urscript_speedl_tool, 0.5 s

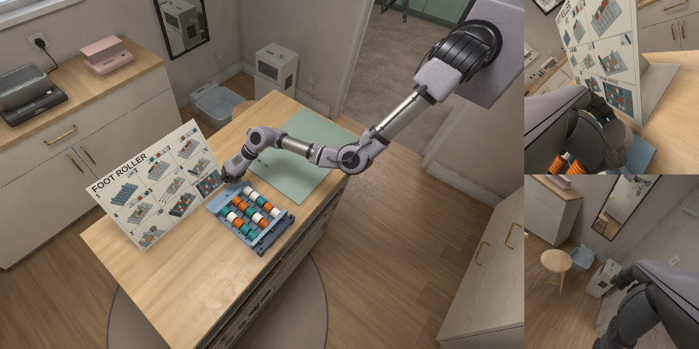R 613 636 1368, 0 100 0, -68 0 73, 96, tips 15 -12 123, 26 105 124, 5 106 125, -16 106 122, -40 102 103. L -107 908 644, -1 100 1, 92 0 38, 42, tips 15 -18 124, 23 -75 125, 5 -75 125, -12 -42 56, -28 -39 51. Base. Camera 1837, 0 81 58, 100 0 0

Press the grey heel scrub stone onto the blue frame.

speedl(in_tool([0.000, 0.000, 0.000, 0.00, 0.00, 0.00]), a=5) # right
rq_move(0) # right
set_thumb([0.000, 0.000, 0.000]) # right
set_index([0.000, 0.000, 0.000]) # right
set_middle([0.000, 0.000, 0.000]) # right
set_ring([0.000, 0.000, 0.000]) # right
set_little([0.000, 0.000, 0.000]) # right
speedl(in_tool([-0.044, -0.085, 0.015, 0.01, -0.01, -0.39]), a=5) # left
rq_move(183) # left
set_thumb([0.003, 0.000, 0.000]) # left
set_index([0.000, 0.000, 0.000]) # left
set_middle([0.000, 0.000, 0.000]) # left
set_ring([0.000, -0.003, -0.001]) # left
set_little([-0.001, -0.003, -0.002]) # left
set_base([0.000, 0.000, 0.000])
